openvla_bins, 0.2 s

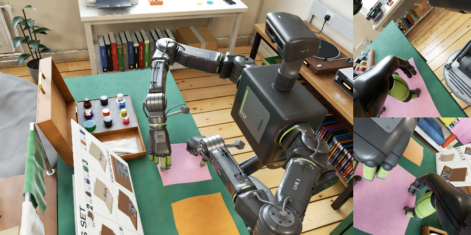R -48 162 1042, -6 73 68, 19 68 -71, 36, tips 15 19 125, 24 71 125, 6 70 126, -10 40 66, -22 39 59. L 87 152 1067, -8 71 70, 18 70 -69, 35, tips 15 -19 125, 24 -70 126, 6 -70 125, -10 -41 66, -21 -39 59. Base. Camera 1635, 8 -72 -69

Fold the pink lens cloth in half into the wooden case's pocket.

128 128 128 128 128 128 39 130 140 125 127 124 127 128 121 126 128 128 126 129 128 127 128 128 128 128 128 128 41 129 116 125 127 135 126 128 133 126 128 128 126 128 127 126 128 128 128
